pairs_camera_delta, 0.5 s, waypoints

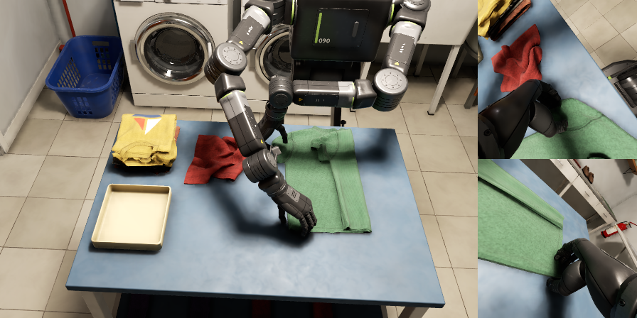R 155 176 1236, -1 75 66, 96 20 -21, 43, tips 15 17 124, 21 76 126, 4 76 125, -12 77 122, -28 78 109. L 121 -50 1432, 48 59 65, 88 -35 -33, 44, tips 15 -17 124, 21 -76 125, 4 -76 125, -13 -77 122, -28 -78 109. Base. Camera 1034, 2 -69 -73

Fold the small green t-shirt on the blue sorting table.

R: position x=+3 y=+3 z=+2 rotation rx=+0.1 ry=-0.1 rz=+0.1 grip=-11 thumb thumb_x=+0 thumb_y=+6 thumb_z=+0 index index_x=+0 index_y=-6 index_z=+0 middle middle_x=+0 middle_y=-5 middle_z=+0 ring ring_x=+0 ring_y=-6 ring_z=+0 little little_x=+0 little_y=-4 little_z=+0 | L: position x=+0 y=+2 z=+2 rotation rx=+0.0 ry=+0.0 rz=+0.1 grip=-11 thumb thumb_x=+0 thumb_y=-6 thumb_z=+0 index index_x=+0 index_y=+4 index_z=+0 middle middle_x=+0 middle_y=+5 middle_z=+0 ring ring_x=+0 ring_y=+5 ring_z=+0 little little_x=+1 little_y=+6 little_z=+0 | base forward=+0 left=+0 turn_left=+0.0
